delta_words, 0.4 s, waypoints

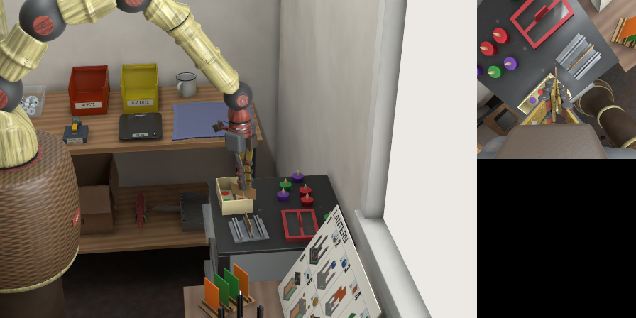R 13 1150 1896, 6 100 -4, -56 0 -83, 1. Camera 1255, 0 49 87, 100 0 0

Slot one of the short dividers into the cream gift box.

R left 23 away 58 ccw 29 tipright 3 close 1
